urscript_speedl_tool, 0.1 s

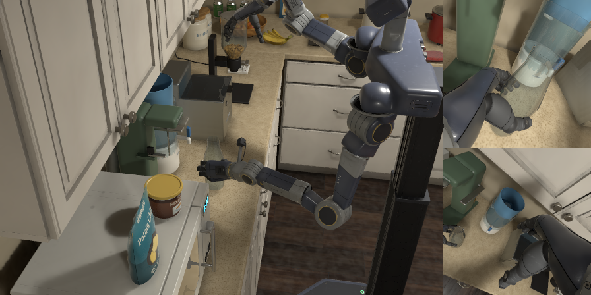R 73 701 1673, 0 100 0, -98 0 18, 96, tips 15 -12 123, 21 106 124, 4 106 125, -13 107 122, -28 104 102. L -35 1137 1545, -8 50 86, 100 0 9, 65, tips 16 -8 125, 21 -87 125, 3 -89 125, -13 -88 122, -27 -82 111. Camera 2177, 0 57 82, 100 1 0

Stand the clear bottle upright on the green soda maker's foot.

speedl(in_tool([0.001, -0.005, -0.002, 0.00, 0.00, 0.00]), a=5) # right
rq_move(0) # right
set_thumb([0.000, 0.000, 0.000]) # right
set_index([0.000, 0.000, 0.000]) # right
set_middle([0.000, 0.000, 0.000]) # right
set_ring([0.000, 0.000, 0.000]) # right
set_little([0.000, 0.000, 0.000]) # right
speedl(in_tool([-0.051, -0.060, -0.115, 0.64, -0.01, -0.36]), a=5) # left
rq_move(120) # left
set_thumb([-0.001, 0.050, 0.029]) # left
set_index([0.001, -0.030, 0.010]) # left
set_middle([0.006, -0.019, -0.003]) # left
set_ring([0.000, 0.000, 0.000]) # left
set_little([0.000, 0.000, 0.000]) # left
